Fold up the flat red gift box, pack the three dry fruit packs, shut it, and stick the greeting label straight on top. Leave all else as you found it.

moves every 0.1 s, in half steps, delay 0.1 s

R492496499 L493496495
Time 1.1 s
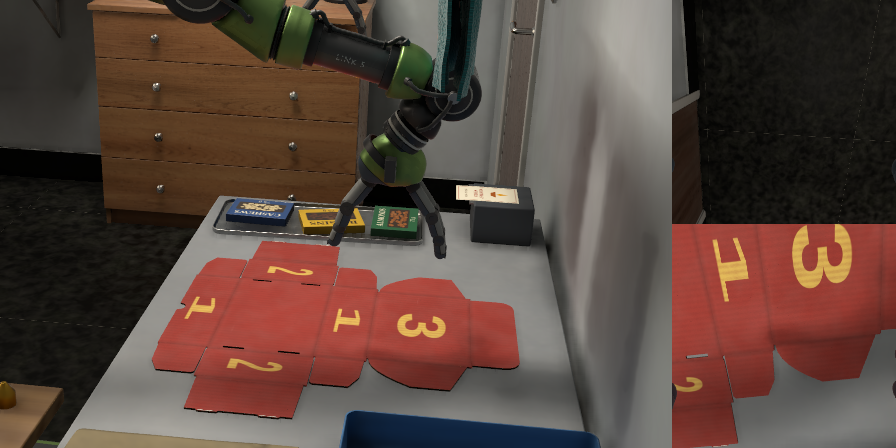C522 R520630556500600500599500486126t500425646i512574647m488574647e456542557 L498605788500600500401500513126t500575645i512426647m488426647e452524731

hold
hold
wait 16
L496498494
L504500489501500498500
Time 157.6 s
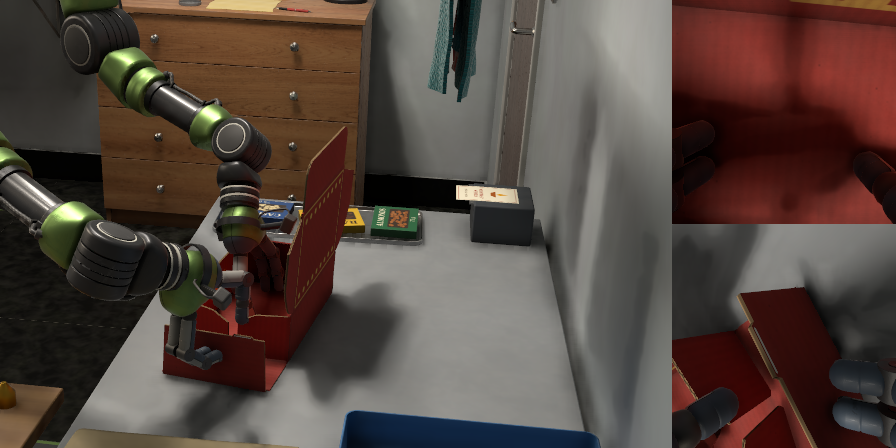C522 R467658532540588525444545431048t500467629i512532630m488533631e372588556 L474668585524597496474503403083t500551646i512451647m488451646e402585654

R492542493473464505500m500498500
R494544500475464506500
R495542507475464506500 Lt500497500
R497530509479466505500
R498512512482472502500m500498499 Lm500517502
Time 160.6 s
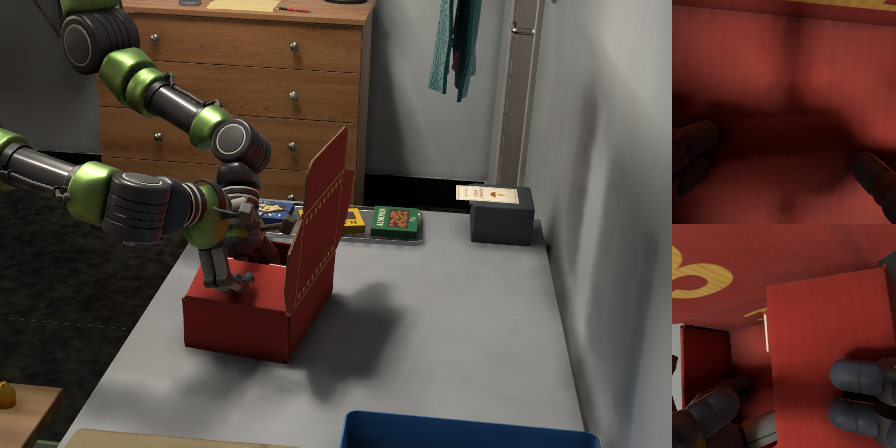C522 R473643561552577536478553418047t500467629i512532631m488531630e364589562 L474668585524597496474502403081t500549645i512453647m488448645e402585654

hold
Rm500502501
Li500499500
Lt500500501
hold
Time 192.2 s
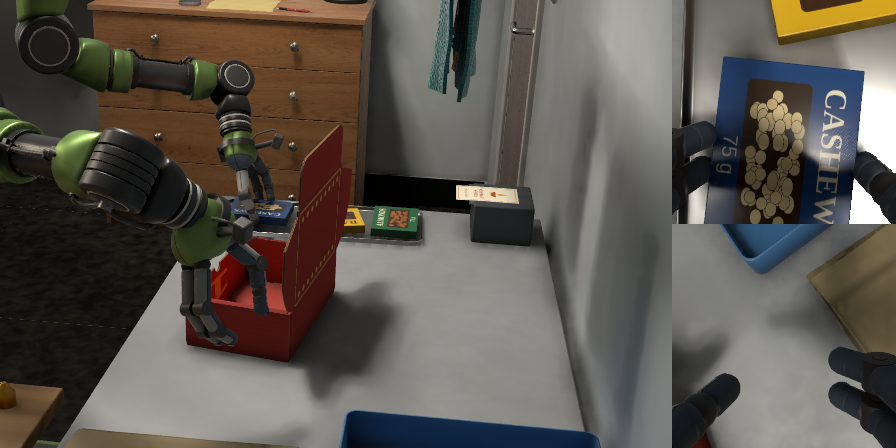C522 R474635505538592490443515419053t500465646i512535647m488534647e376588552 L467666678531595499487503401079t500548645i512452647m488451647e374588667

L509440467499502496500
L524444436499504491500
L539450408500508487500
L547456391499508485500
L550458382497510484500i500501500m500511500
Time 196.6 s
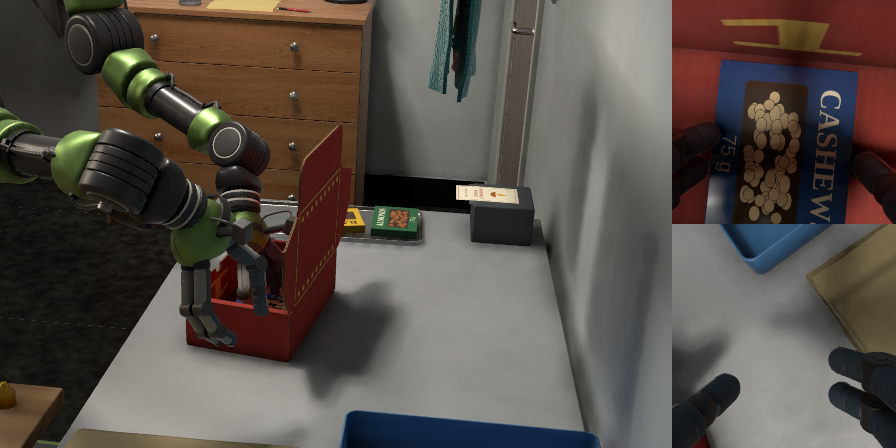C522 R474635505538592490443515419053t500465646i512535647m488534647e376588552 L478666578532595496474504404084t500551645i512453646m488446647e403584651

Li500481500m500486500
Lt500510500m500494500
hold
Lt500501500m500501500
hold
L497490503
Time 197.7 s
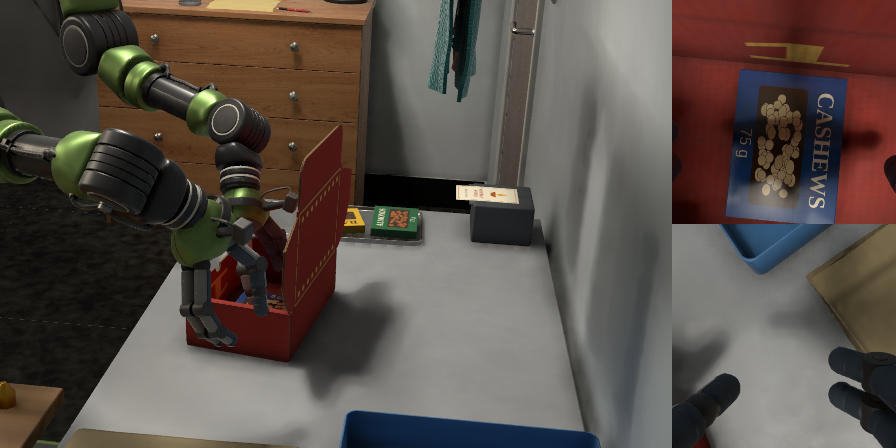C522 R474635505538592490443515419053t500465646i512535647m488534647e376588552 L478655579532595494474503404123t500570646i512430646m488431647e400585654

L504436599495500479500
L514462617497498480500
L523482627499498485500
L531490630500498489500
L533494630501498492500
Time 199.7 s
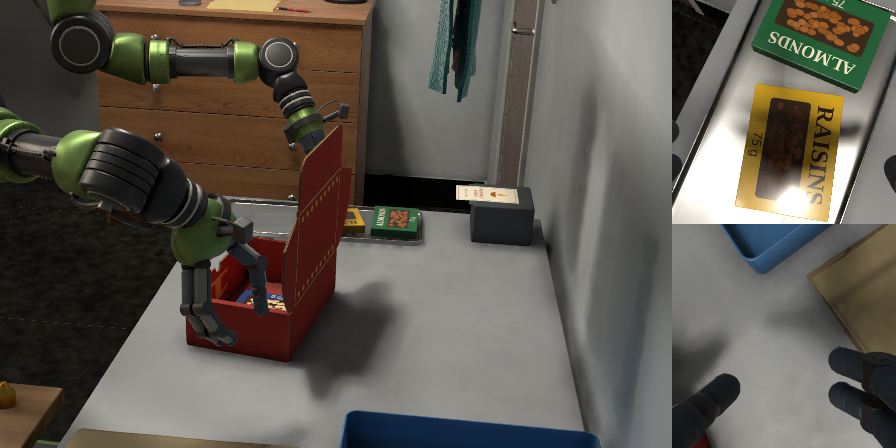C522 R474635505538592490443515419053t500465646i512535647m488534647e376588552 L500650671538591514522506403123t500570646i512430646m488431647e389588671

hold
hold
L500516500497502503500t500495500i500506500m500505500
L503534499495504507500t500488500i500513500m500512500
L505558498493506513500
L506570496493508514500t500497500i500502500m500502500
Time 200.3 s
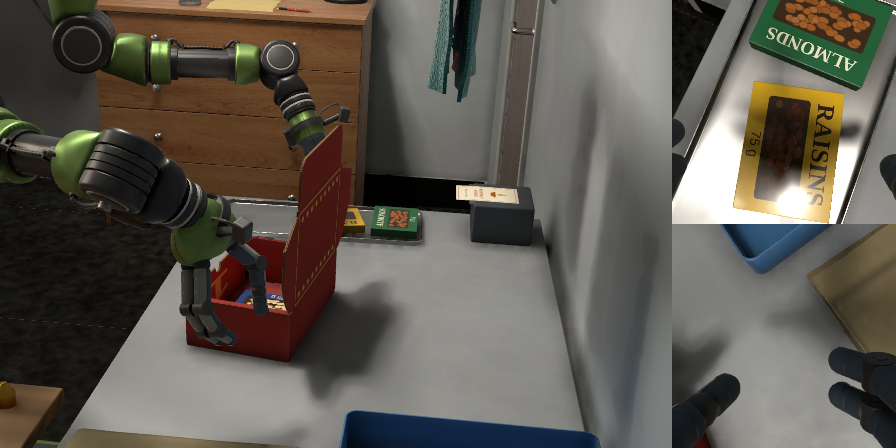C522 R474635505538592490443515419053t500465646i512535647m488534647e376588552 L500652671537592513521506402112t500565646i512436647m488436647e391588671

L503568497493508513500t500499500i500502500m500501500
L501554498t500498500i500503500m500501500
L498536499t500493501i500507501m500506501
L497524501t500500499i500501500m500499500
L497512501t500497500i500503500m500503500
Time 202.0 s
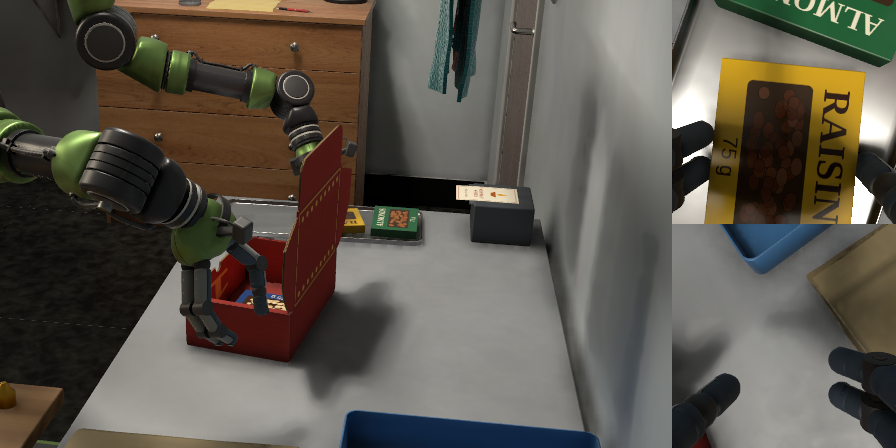C522 R474635505538592490443515419053t500465646i512535647m488534647e376588552 L501667670530595508516503401082t500551645i512452646m488451646e400587672

Lt500493500i500504500m500504500
Lt500489500i500506500m500506500
Lm500507500
Lt500489500i500508500m500509500
L498498499
L498496499
L498490499
L494470498
L492450493500502500500
L483438469499510496500
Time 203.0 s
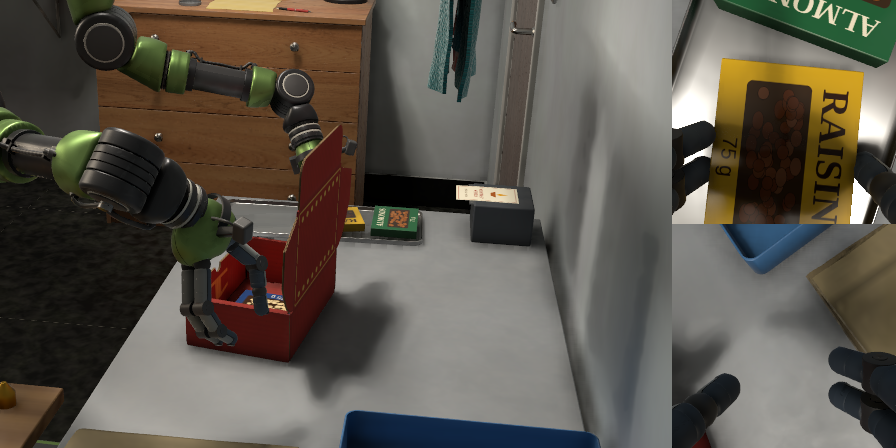C522 R474635505538592490443515419053t500465646i512535647m488534647e376588552 L501666670530595508516503401080t500548645i512452646m488451646e399587672

L476438441501518490500
L465444412501528485500
L461446393502534482500
L458450384500536481500
L459452382500536481500
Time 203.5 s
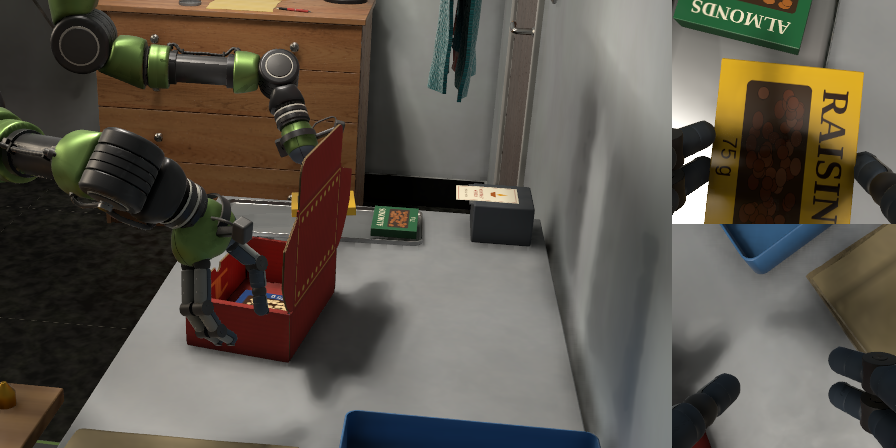C522 R474635505538592490443515419053t500465646i512535647m488534647e376588552 L496653656538592504502503400080t500548645i512452646m488451646e389588670

L459454382500534483500
L459460380501532485500
L461472376499524491500
L462484372498514499500
L463494370498508506500
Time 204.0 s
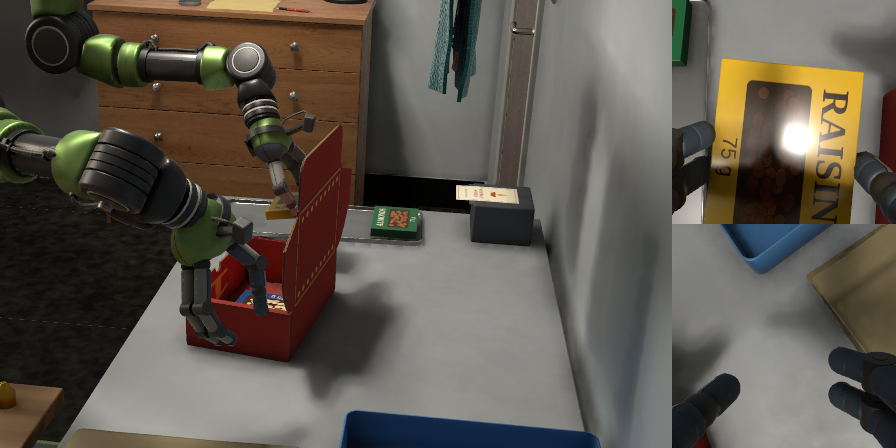C522 R474635505538592490443515419053t500465646i512535647m488534647e376588552 L488644629549587495479506402080t500548645i512452646m488451646e381589670

L465498369497504508500
L465502371497502508500
L465504371499502510500
L468512372500502513500
L475524377502502518500
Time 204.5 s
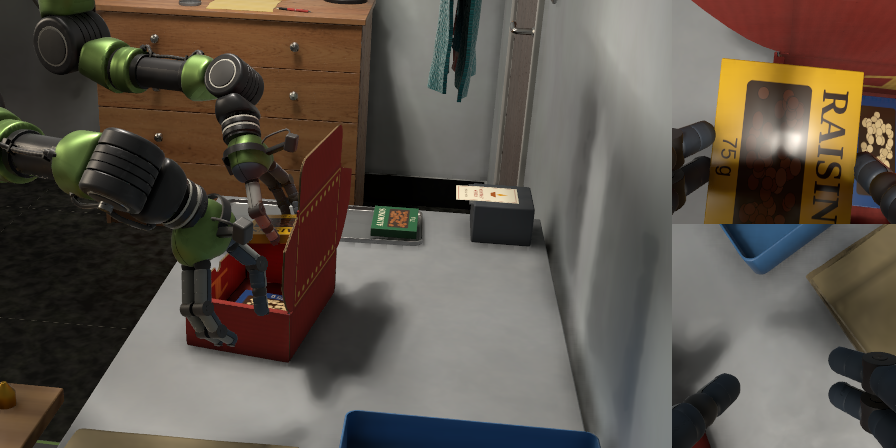C522 R474635505538592490443515419053t500465646i512535647m488534647e376588552 L480644601544589493475504403080t500548645i512452646m488451646e386588667

L486550394503502520500
L497572416503500520500
L501578449502500513500
L502570475
L500550494499500502500
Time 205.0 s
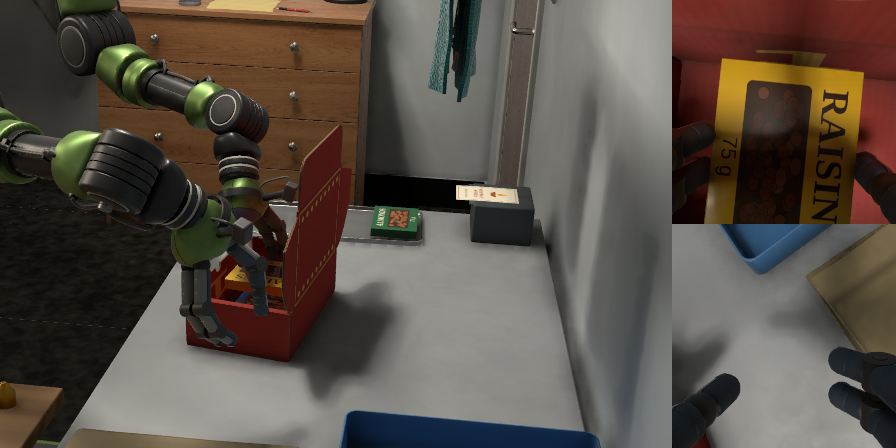C522 R474635505538592490443515419053t500465646i512535647m488534647e376588552 L478656579532595495474504403080t500548645i512452646m488451646e400585654

L499530502
hold
hold
hold
hold
hold
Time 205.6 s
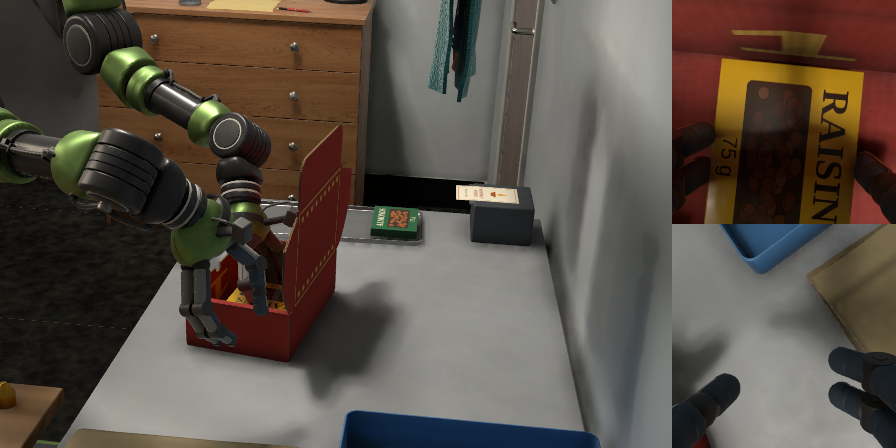C522 R474635505538592490443515419053t500465646i512535647m488534647e376588552 L478663578531595495474503403080t500548645i512452646m488451646e402584652

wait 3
Lt500495500i500504500m500504500
Lt500499500i500500501m500500501
Lt500502500i500498500m500498500
Lt500503500i500497500m500497500
Lt500504500i500497500m500497500
Lt500508500i500493500m500493500
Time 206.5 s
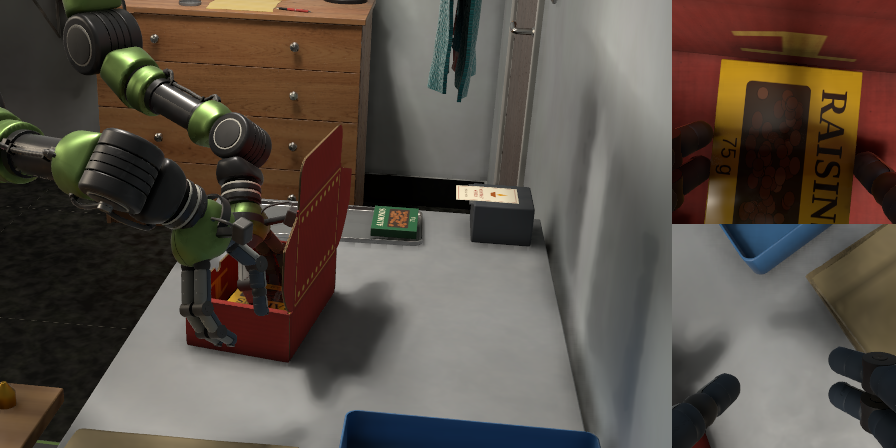C522 R474635505538592490443515419053t500465646i512535647m488534647e376588552 L478663578531595495474503403084t500550645i512450647m488449647e402584652

Lt500515500i500485500m500486500
Lt500516500i500484500m500484500
Lt500513500
hold
hold
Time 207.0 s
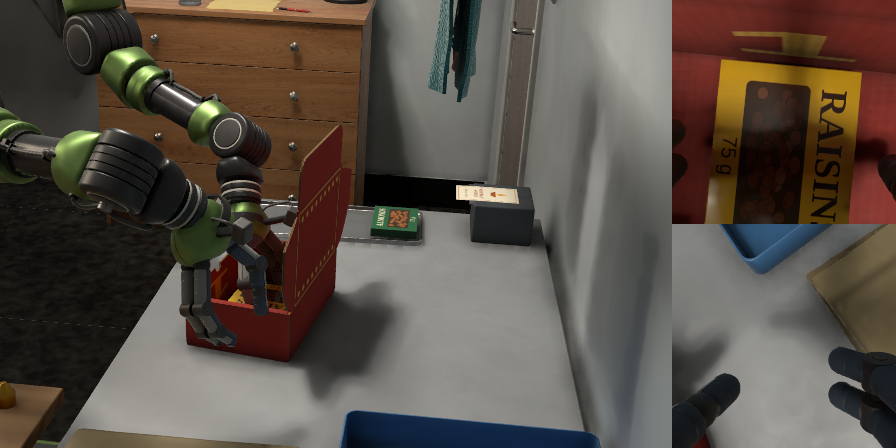C522 R474635505538592490443515419053t500465646i512535647m488534647e376588552 L478663578531595495474503403119t500568645i512432647m488432647e402584652

hold
L499492502
L499482504
L497458509
L493428519499500497500
L494412540497500490500
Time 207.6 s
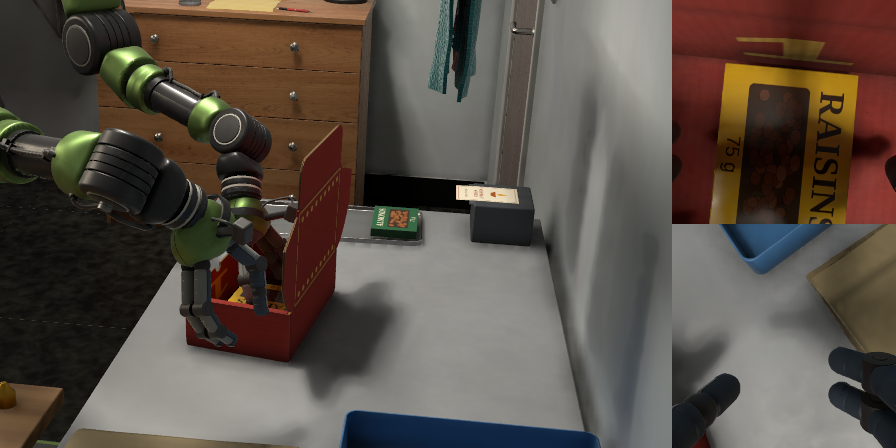C522 R474635505538592490443515419053t500465646i512535647m488534647e376588552 L478661578531595495474503403123t500571645i512431647m488430647e401585653

L497414569496500482500
L502436596495500479500
L513460615497500480500
L522480624499500485500
L530492627500498489500
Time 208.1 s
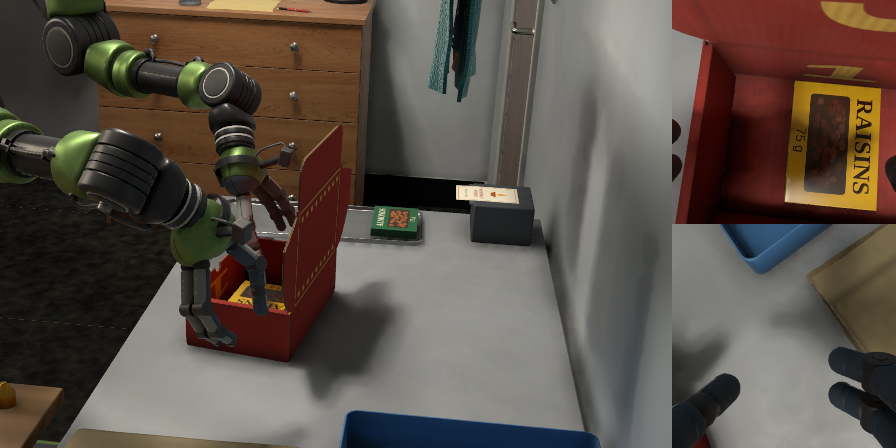C522 R474635505538592490443515419053t500465646i512535647m488534647e376588552 L478644593541591492474503403123t500571645i512431647m488431647e389588664

L532496628501498492500
L533496628501498492500
L534496626501498492500
L539496624503498492500
L549500619504498495500
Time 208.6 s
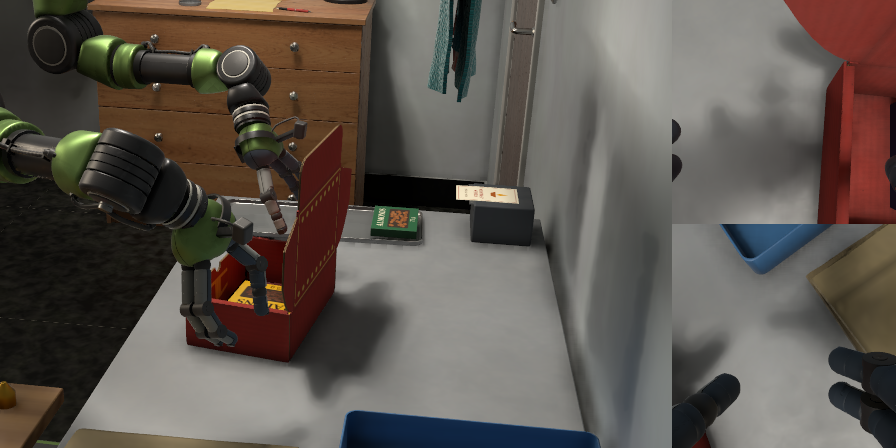C522 R474635505538592490443515419053t500465646i512535647m488534647e376588552 L485643618547588492475504403123t500571645i512431647m488431647e382589670

L565502612505498498500
L577504607506496500500
L583502603506496502500
L583502603508496503500
L581502602508498503500
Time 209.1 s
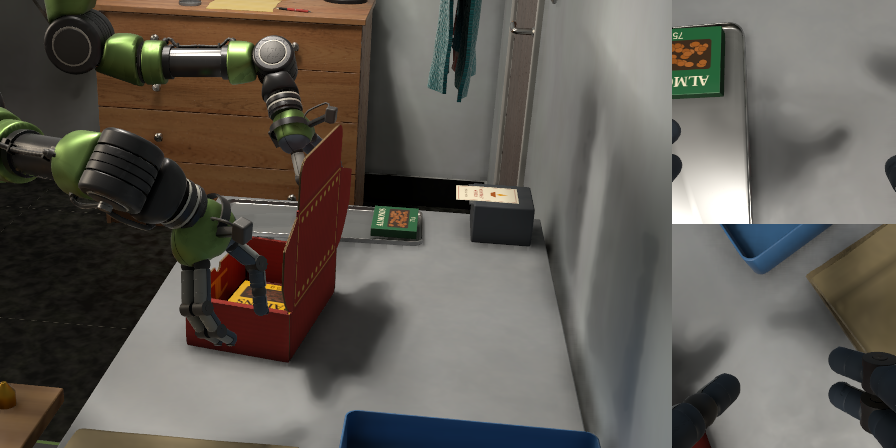C522 R474635505538592490443515419053t500465646i512535647m488534647e376588552 L500644645549587495477507403123t500571645i512431647m488431647e390588670

L581504601508496503500
L582504599506496502500
L582510588502490505500
L581518571499482508500
L572522549494476511500
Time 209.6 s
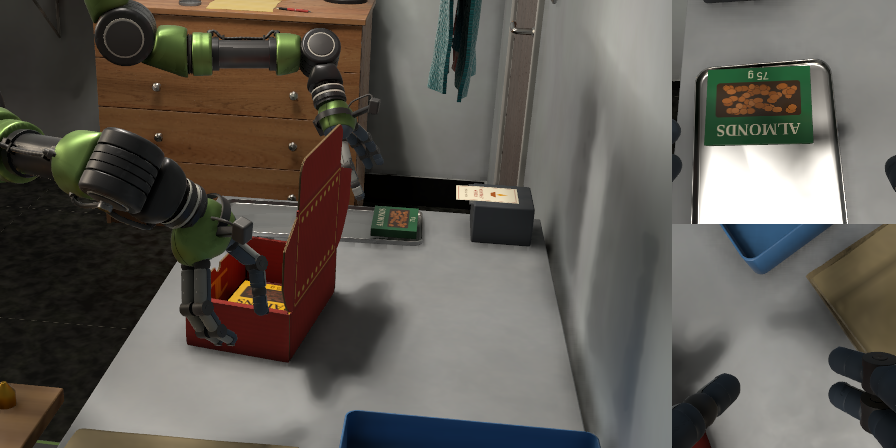C522 R474635505538592490443515419053t500465646i512535647m488534647e376588552 L516645665548588499479511403123t500571645i512431647m488431647e410584674

L558522529494476511500
L537516515495480507500
hold
L504500501
hold
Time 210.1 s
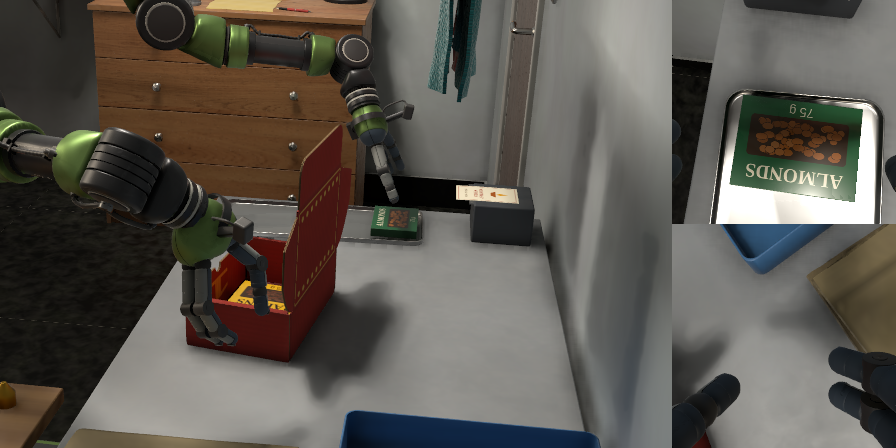C522 R474635505538592490443515419053t500465646i512535647m488534647e376588552 L530650674541591503494506400123t500571645i512431647m488431647e424578677

hold
hold
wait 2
L499500497
hold
hold
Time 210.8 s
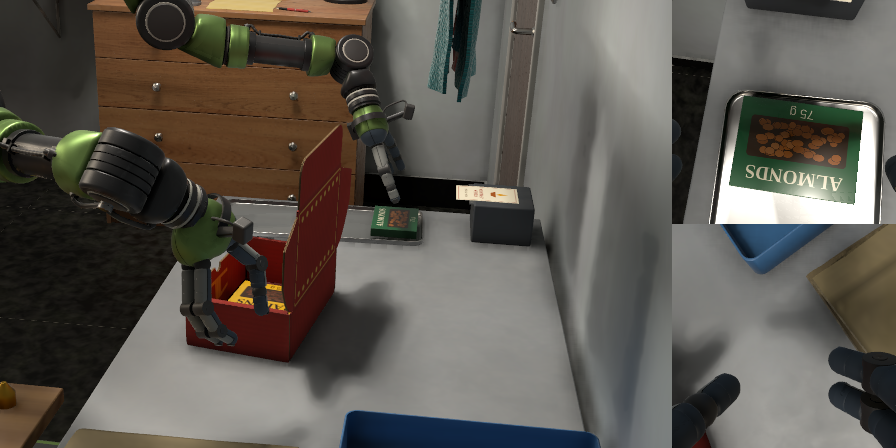C522 R474635505538592490443515419053t500465646i512535647m488534647e376588552 L530650674541591504494507400123t500571645i512431647m488431647e424578677

hold
L499514497497502501500
L502534494497504503500
L503558491496506505500
L507570487496506505500
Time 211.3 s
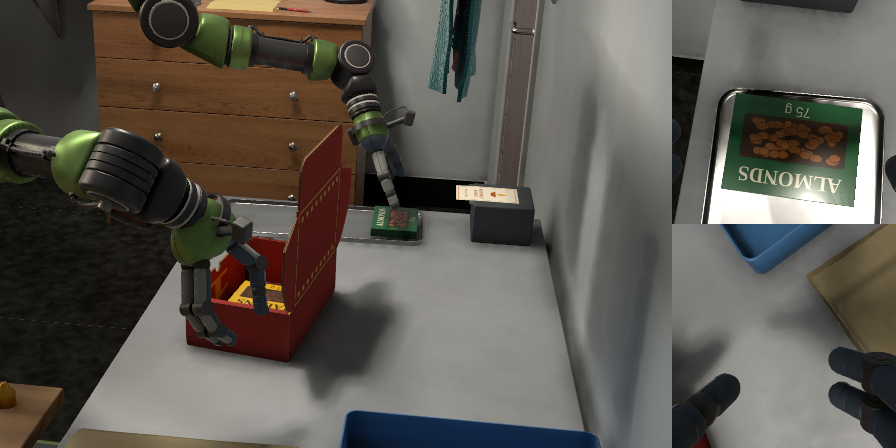C522 R474635505538592490443515419053t500465646i512535647m488534647e376588552 L530653673540592502493505400123t500571645i512431647m488431647e426577677

L504568489496504505500
L500554494
L499536497
L496522499
L496510501500502500500
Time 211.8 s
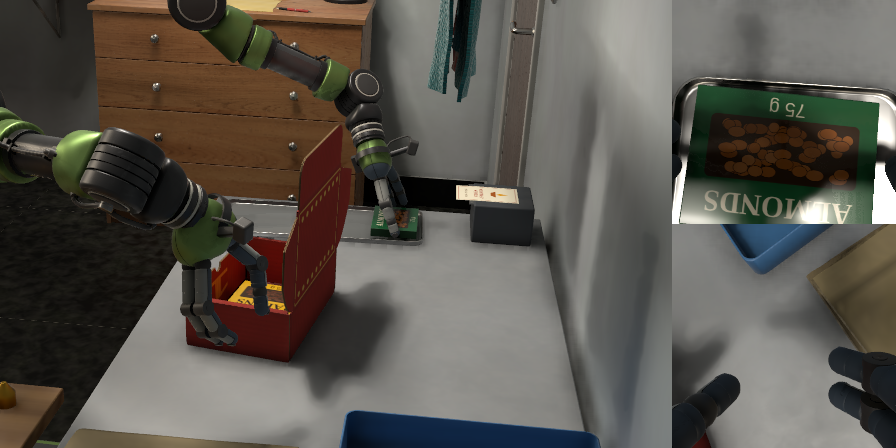C522 R474635505538592490443515419053t500465646i512535647m488534647e376588552 L531666671538593499490503401123t500571645i512431647m488430647e438569678

hold
hold
hold
Lt500496500i500504500m500505501
Lt500495500m500506501
Lt500495500i500504500
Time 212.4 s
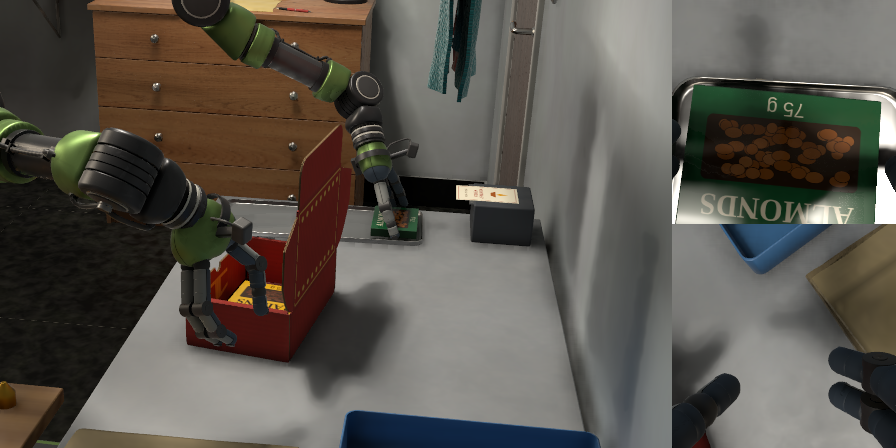C522 R474635505538592490443515419053t500465646i512535647m488534647e376588552 L531667671538593500490504401122t500570646i512432647m488429646e440568678

Lt500495500i500504500m500507501
Lt500495500i500504500m500507501
Lt500500499i500504500m500507501
Lt500501500i500499500m500508501
Lm500509501
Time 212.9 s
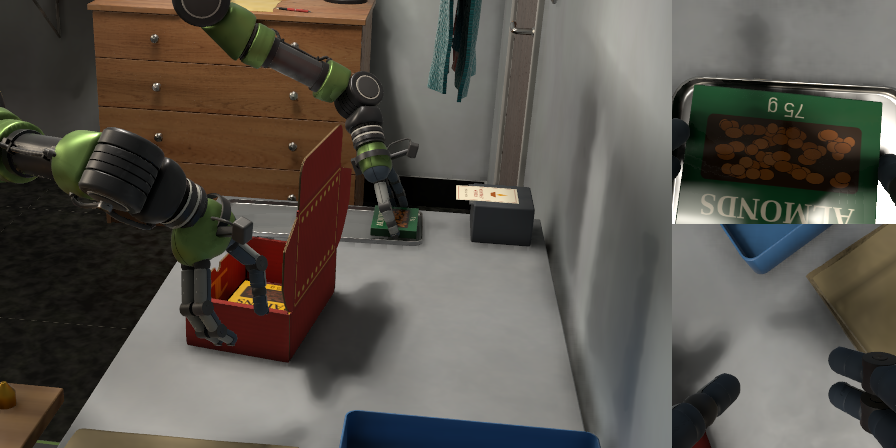C522 R474635505538592490443515419053t500465646i512535647m488534647e376588552 L532667671538593500490505401114t500564645i512437647m488431645e440568678

Lm500509502
Lm500510502
Lm500510502
hold
Lm500510502
Lt500496501i500502500m500503501
Lt500491502i500505501m500506502
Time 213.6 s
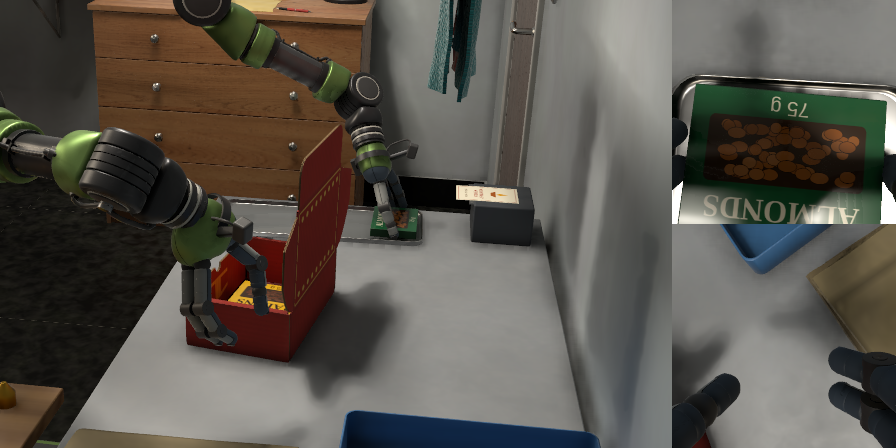C522 R474635505538592490443515419053t500465646i512535647m488534647e376588552 L531667671538593499490504401113t500566645i512435647m488437645e440567679

Lt500488502i500508501m500508502
Lm500509502
Lm500510502
hold
L498496499i500507502
L498490499
L496472501
L492450499501500498500
L475430498504506495500
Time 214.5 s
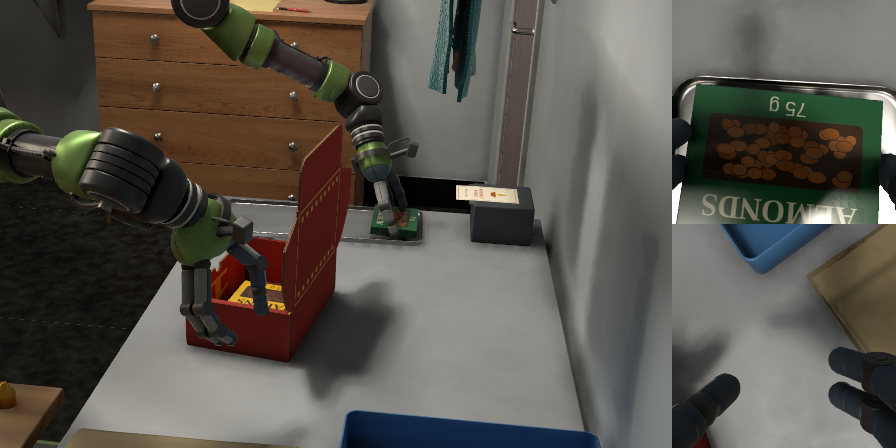C522 R474635505538592490443515419053t500465646i512535647m488534647e376588552 L531666671537593499490503401109t500563646i512438647m488436646e439569678

L458416492506510489500
L438412483509516486500i500503500m500511502
L426414470510518482500
L417436446507516486500
L414462425501510490500
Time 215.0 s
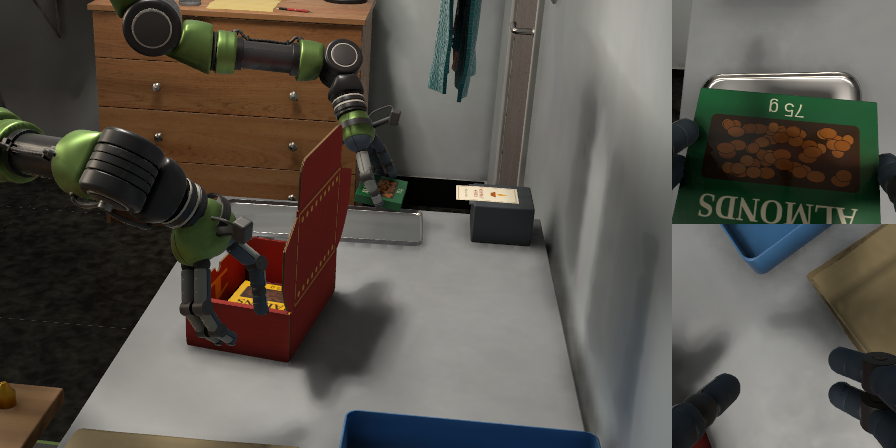C522 R474635505538592490443515419053t500465646i512535647m488534647e376588552 L522649669544590500482509402107t500562646i512441648m488436646e416582675

L413482408498506495500
L414490402495504496500i500502501
L412492399494504498500
L412494401492502497500
L412494399492502497500
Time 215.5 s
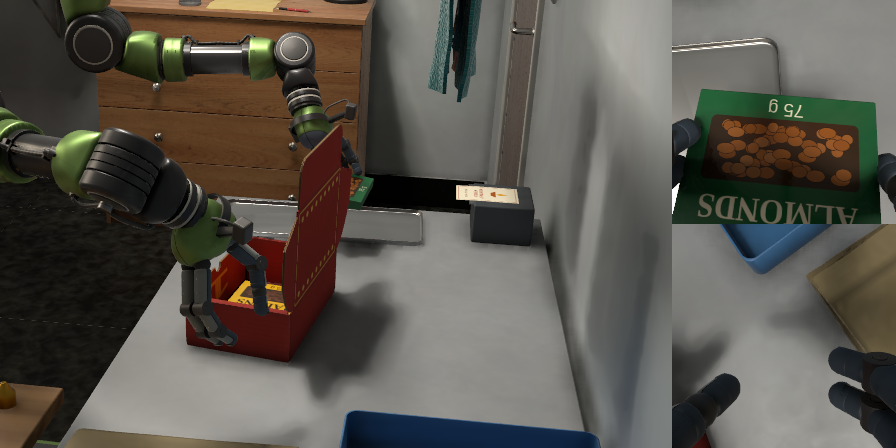C522 R474635505538592490443515419053t500465646i512535647m488534647e376588552 L504644649549587498478510403106t500562646i512443648m488436646e394588670

L415496398492502497500
L428496392
L440500386495504502500
L453500380
L461502376496502505500
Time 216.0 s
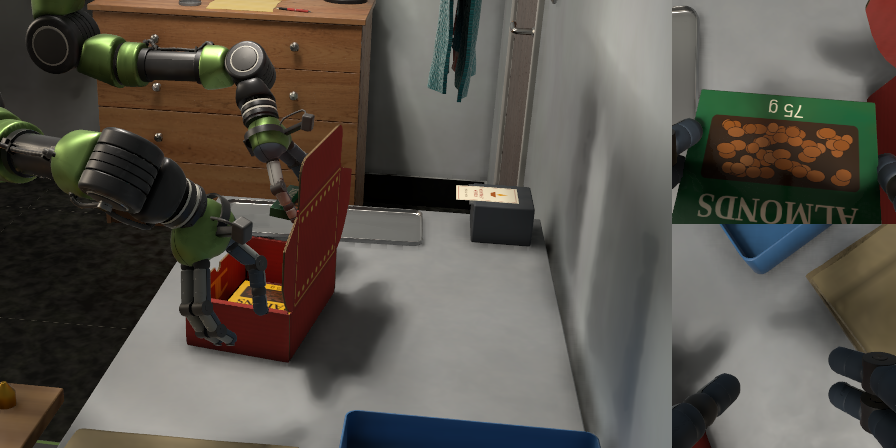C522 R474635505538592490443515419053t500465646i512535647m488534647e376588552 L487643626549587494477506403106t500562646i512443648m488436646e381589670

L464502373498502506500
L464502373498502506500
L466506374498502506500
L469512377499502508500
L476532386500502513500
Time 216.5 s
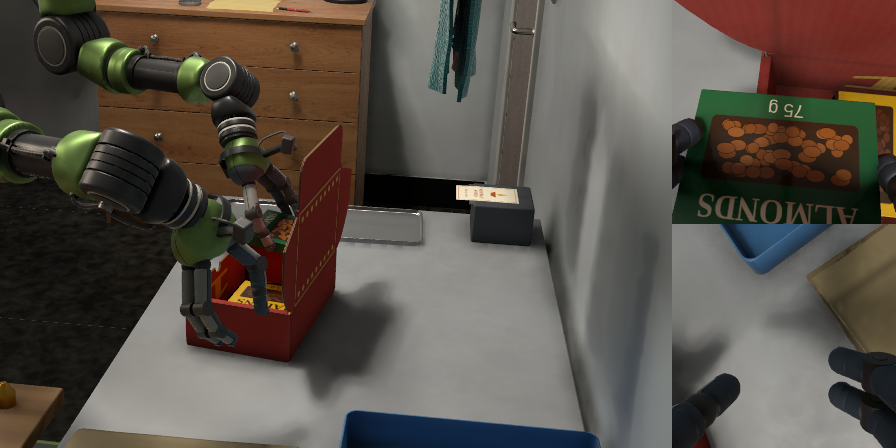C522 R474635505538592490443515419053t500465646i512535647m488534647e376588552 L480644598546588492475504403106t500562646i512443648m488436646e386588667

L486552400503502516500
L495562430502500513500
L499560460501500509500
L499546485
L499528496
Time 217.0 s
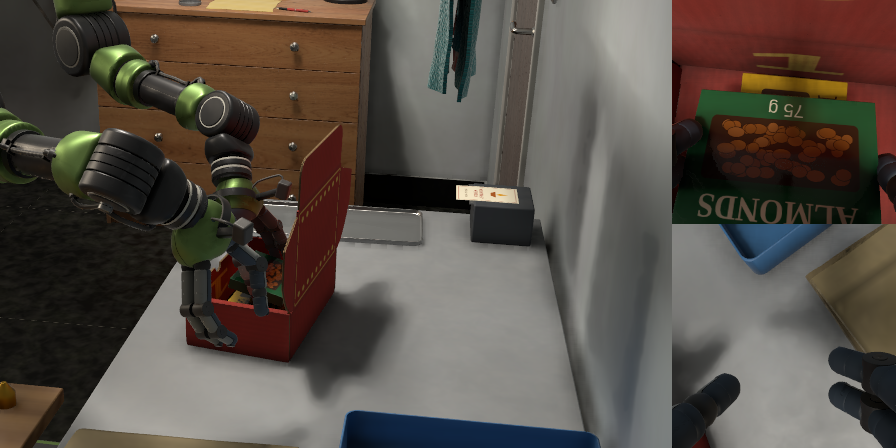C522 R474635505538592490443515419053t500465646i512535647m488534647e376588552 L477655578538592494475504403106t500562646i512443648m488436646e397586656

L499512502
hold
L499502502
hold
hold
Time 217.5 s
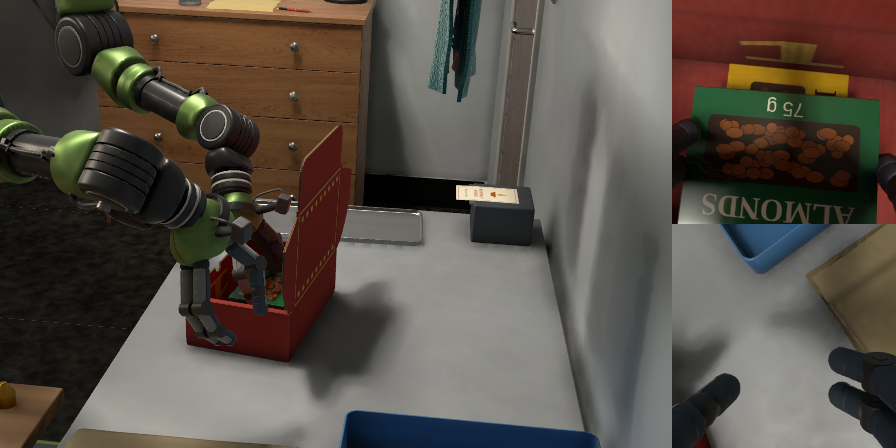C522 R473635505538592490443515419053t500465646i512535647m488534647e376588552 L477658578538592494474504403106t500562646i512442648m488436646e398586655

L499498502500500500500
hold
hold
hold
L499498502500500500500
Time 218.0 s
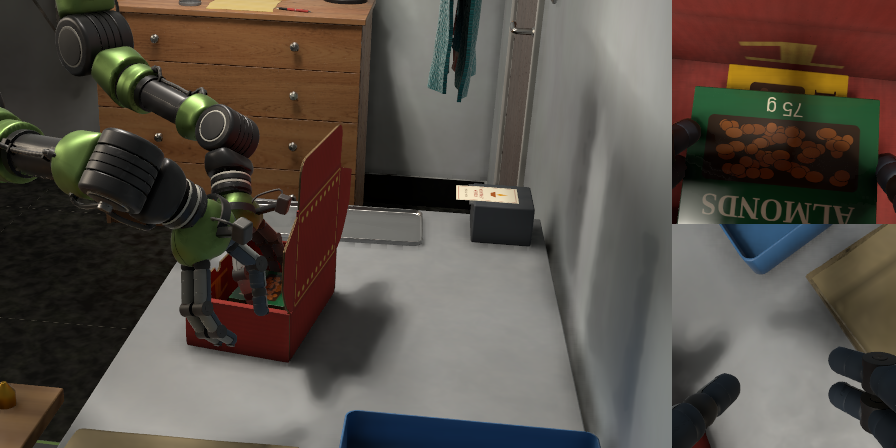C522 R474635505538592490443515419053t500465646i512535647m488534647e376588552 L477658578538592494475504403106t500562646i512442648m488435646e398586655

hold
hold
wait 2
L499500502t500496501m500505501
L499502502497502501500t500499500i500500501m500501500
Lt500502500i500498500m500498500
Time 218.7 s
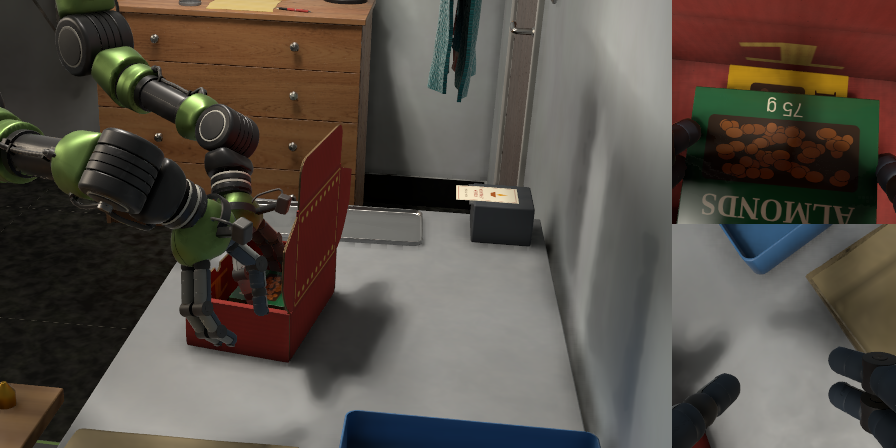C522 R474635505538592490443515419053t500465646i512535647m488534647e376588552 L477658578538592494475505403106t500562646i512442648m488435646e398586655

Lt500503500i500497500m500498500
Lt500504500i500496500m500497500
Lt500506500i500492499m500496500
Li500490499m500497501
L499500504i500489498m500500501
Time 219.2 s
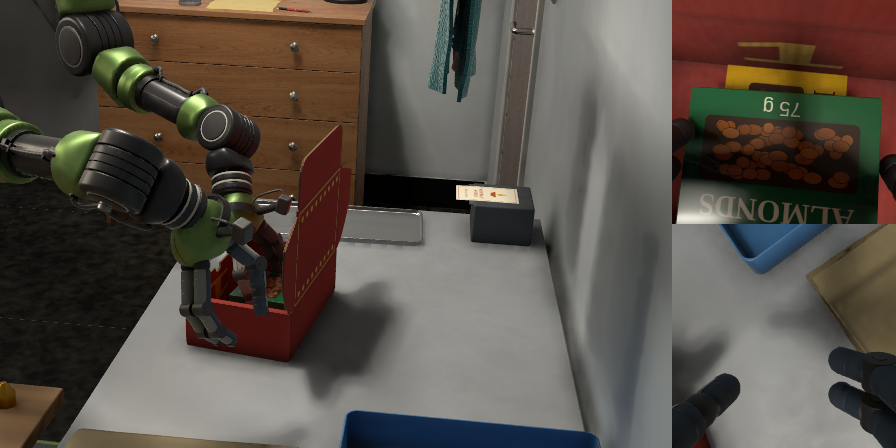C522 R474635505538592490443515419053t500465646i512535647m488534647e376588552 L477659578538592493474504404118t500568646i512437648m488430645e398586655

Li500493498
Lt500501500i500499499
hold
hold
L497494501i500501500
L497490501
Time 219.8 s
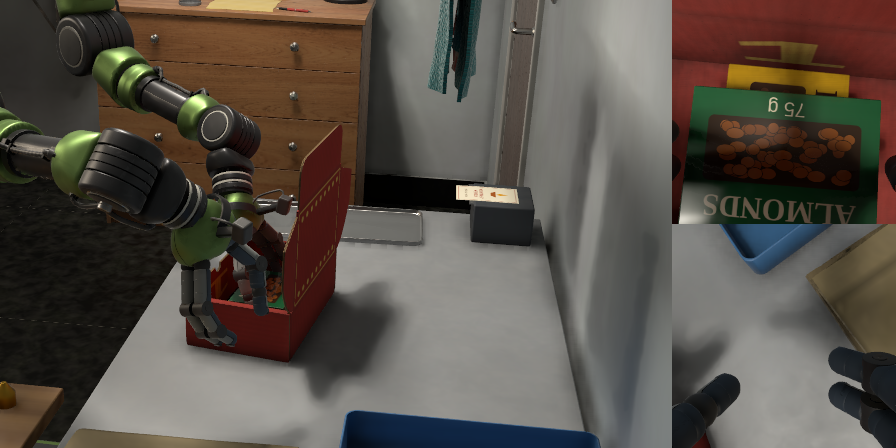C522 R474635505538592490443515419053t500465646i512535647m488534647e376588552 L477659578537593493474503404123t500571646i512430646m488430646e398586655

L497486501
L495484502
L495486502
L497490503
hold
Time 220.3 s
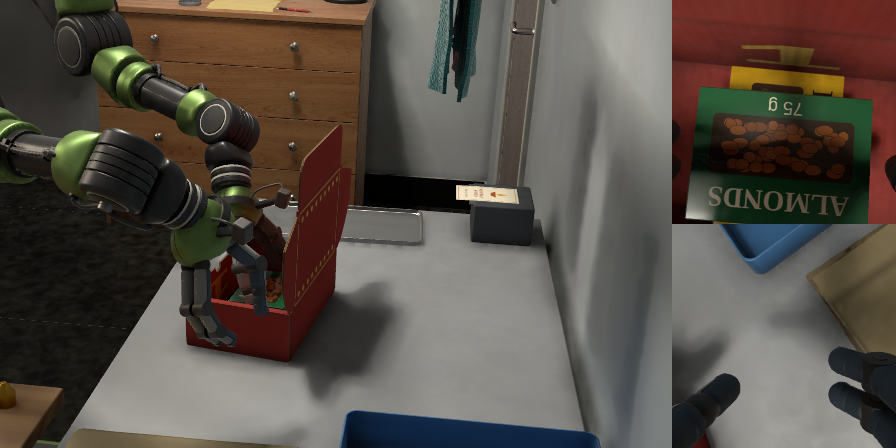C522 R474635505538592490443515419053t500465646i512535647m488534647e376588552 L477656578537593493474503404123t500571646i512431647m488430646e398586655

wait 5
L499498504
hold
hold
hold
L497498501
R499490502e503490499 L497490501e503490499
R499474502e503474499 L497474501e503474499
